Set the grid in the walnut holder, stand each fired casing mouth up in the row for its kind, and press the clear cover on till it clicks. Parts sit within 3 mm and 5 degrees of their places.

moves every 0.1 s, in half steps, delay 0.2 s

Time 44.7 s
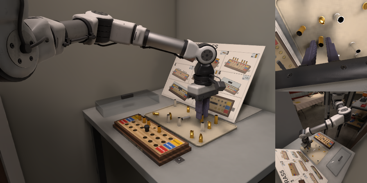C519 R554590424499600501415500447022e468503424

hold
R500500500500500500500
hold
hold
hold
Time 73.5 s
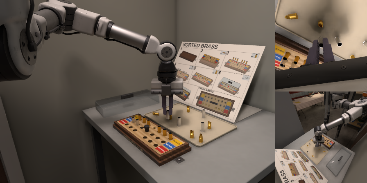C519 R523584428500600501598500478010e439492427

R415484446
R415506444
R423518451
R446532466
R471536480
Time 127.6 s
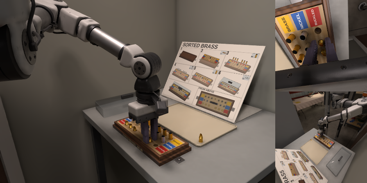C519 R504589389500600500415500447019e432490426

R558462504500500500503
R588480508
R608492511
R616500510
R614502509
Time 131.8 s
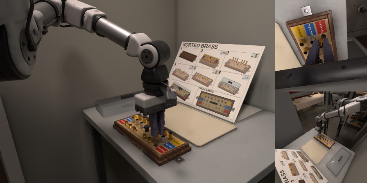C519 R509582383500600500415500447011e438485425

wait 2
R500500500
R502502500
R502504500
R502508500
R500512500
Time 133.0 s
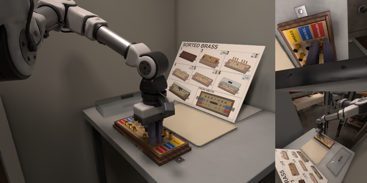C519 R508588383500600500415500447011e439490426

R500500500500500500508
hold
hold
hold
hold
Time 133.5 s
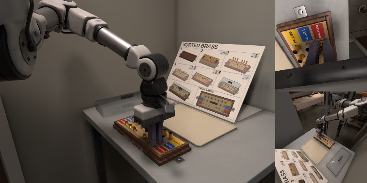C519 R508589383500600500415500447015e439490427

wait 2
R500478502
R497454508500496500500
R492434524500488500500
R489432545500480500521
R483452573500468500500
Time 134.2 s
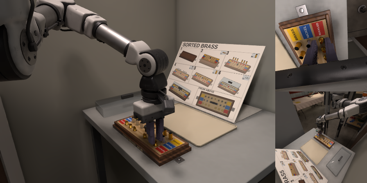C519 R508585384500600500416500446019e437487426

R476476593500458500500
R473494604500454500500
R473498606500452500500
R473500606500452500500
R473502606500452500500
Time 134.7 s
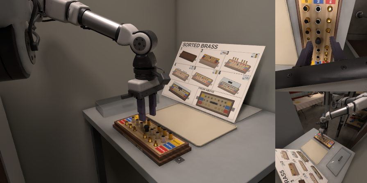C519 R503574403500600500435500424040e422481422

R473502608500452500500
R473500608500452500500
R473500608502452500500
R473500606502452500500
R471500606502452500500
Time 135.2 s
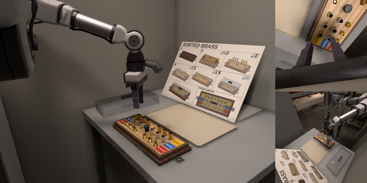C519 R495575433500600500477500403040e411483420

R471500606500452500500
R473500606500452500500
R475500607500454500500
R475504603502456500500
R476508593502458500500
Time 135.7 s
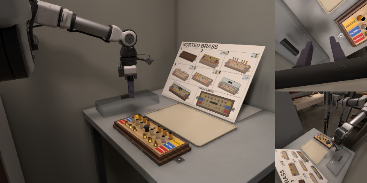C519 R488575457500600500515500401040e411486421

R481514569502468500500
R489520543502480500500
R497516520
R499506508
R500500500500500500500
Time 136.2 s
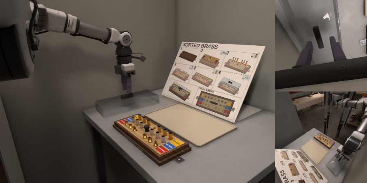C519 R483578478500600500546500411040e416492424

hold
R500502500
R500514500
R500526498500500500488
R500532498
R500530500500500500460
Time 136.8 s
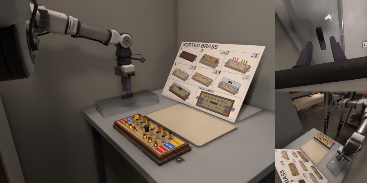C519 R483580478500600500546500411040e416493424

R500520500
hold
hold
hold
hold
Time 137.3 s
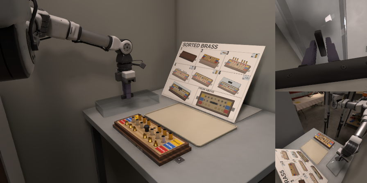C519 R483585478500600500546500411014e416496424

R500496500
R500476498
R503450492500504500500
R508430474500514500500
R511426453500528500500
R519446427500544500500
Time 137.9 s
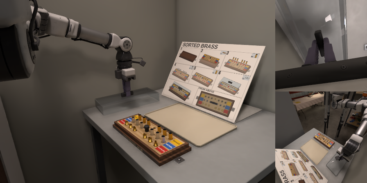C519 R483581478500600500545500411014e416493424

R524472403500556500500
R527494392500562502500
R529498390500564502500
R529500388498564500500
R529498390498564500500
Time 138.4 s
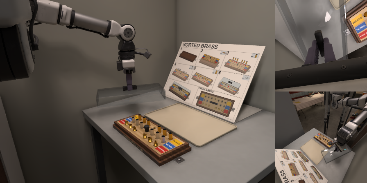C519 R488570458500600501507501400014e410483420

R529498390498564500500
R529500390500566500500
R529500388500566500500
R529500390498564500500
R527508400498558500500
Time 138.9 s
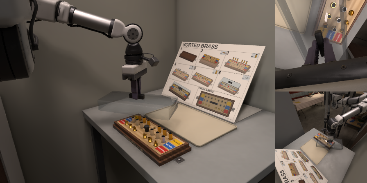C519 R497570427500600501446501416014e412481419

R522522413498550500500
R514534441500534500500
R508538468500518500500
R505526488
hold
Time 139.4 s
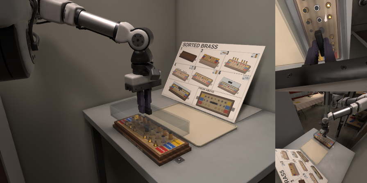C519 R502575406500600501416500445014e420484423

hold
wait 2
R498500500
R498504500
R500508500
R502510500
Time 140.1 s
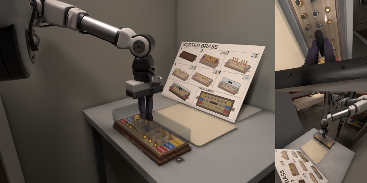C519 R503577405500600501416500446014e420485423

R500510500
R500510500
R500510500
R500512500
R500512500
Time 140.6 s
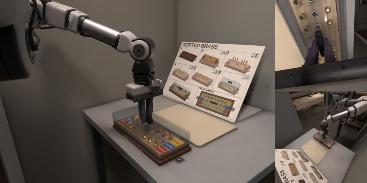C519 R503580405500600501415500447014e421486424

R500512500
R500512500
R500516500
R500520500
R500522500
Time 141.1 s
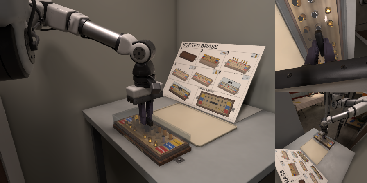C519 R503582405500600500415500447014e421487424

hold
hold
R500512500
R500504500
R500498500
R500494500
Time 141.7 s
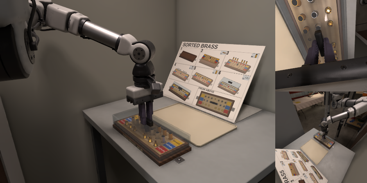C519 R503582405500600500415500447014e421487424

R500492500
hold
hold
R500498500
hold
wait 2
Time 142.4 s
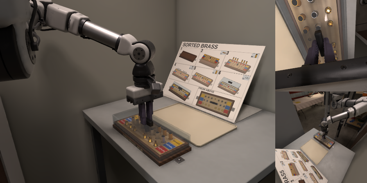C519 R503582405500600500415500447014e421487424

R500500500500500500513
hold
hold
hold
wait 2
R498492500500500500504
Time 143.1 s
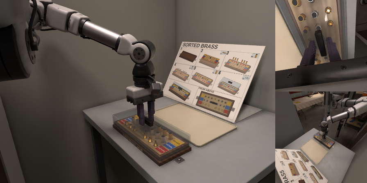C519 R503582405500600500415500447027e421487424

R500470500
R498446498500500500520
R494426496e475474486
R488414493e463490488
R483410491e459486483
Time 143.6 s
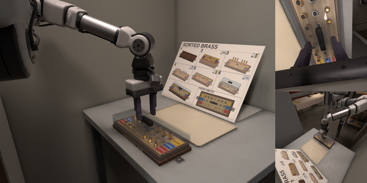C519 R502574405500600501416500446050e420484423

R481420489e463484484
R485438491e475498490
R492460493e484518501
R496482498
hold
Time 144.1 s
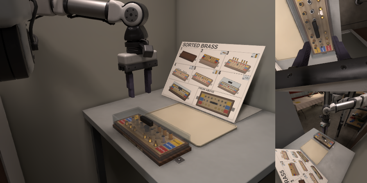C519 R499555403501600501416501446051e411481419

hold
hold
hold
hold
hold
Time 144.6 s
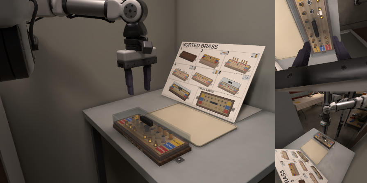C519 R498553403500600500416500446051e410483419

hold
hold
hold
hold
hold
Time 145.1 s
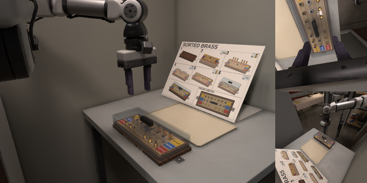C519 R498553403500600500416500446051e410482419

done
